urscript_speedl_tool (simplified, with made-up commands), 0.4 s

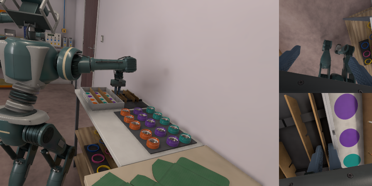R -113 459 1349, 0 100 0, -87 0 -49, 14. L -735 198 1333, 0 100 0, 99 0 -11, 110. Base. Camera 499, 4 30 95, 99 -15 0

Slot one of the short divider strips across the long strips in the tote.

right: speedl(in_tool([0.001, 0.002, 0.001, 0.00, 0.00, 0.00]), a=5)
right: rq_move(253)
left: speedl(in_tool([0.000, 0.000, 0.000, 0.00, 0.00, 0.00]), a=5)
left: rq_move(0)
set_base([0.000, 0.000, 0.000])
